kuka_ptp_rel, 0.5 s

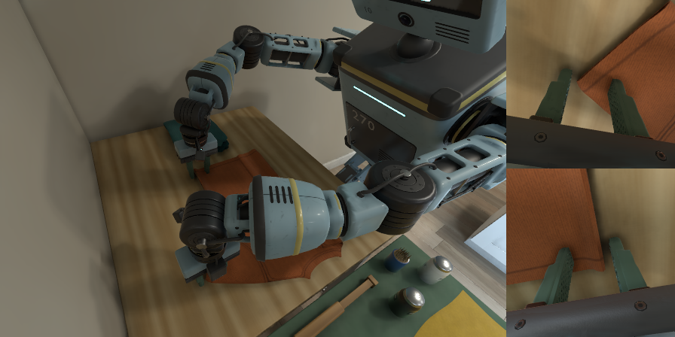R joints 128 23 -115 70 -76 72 -51, 621 -178 14, 0 0 -100, 100 8 0, 40. L joints 116 4 -93 29 91 -84 -60, 694 141 14, 0 -1 -100, -100 -9 0, 40. Torso joints 355. Base. Camera 745 356 536, -38 -63 -68, -89 45 8

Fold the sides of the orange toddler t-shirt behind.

R: PTP_REL {A1 -0.14, A2 -0.03, A3 0.01, A4 -0.06, A5 -0.04, A6 0.00, A7 -0.03}
R: GRIP(34.8)
L: PTP_REL {A1 0.01, A2 0.44, A3 0.04, A4 0.85, A5 -0.01, A6 0.02, A7 0.42}
L: GRIP(35.1)
